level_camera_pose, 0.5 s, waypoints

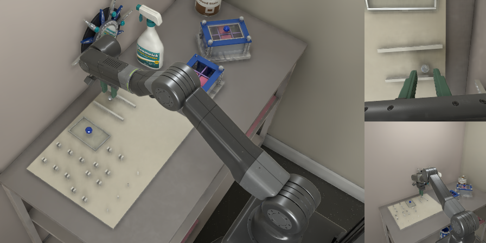R -153 1388 1032, 0 100 -1, -84 0 54, 30. Base. Camera 1445, 6 83 55, 100 -8 0
R462847508500600499416500554030 B500500500

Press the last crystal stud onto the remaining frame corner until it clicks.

R462849508500600499411500545030
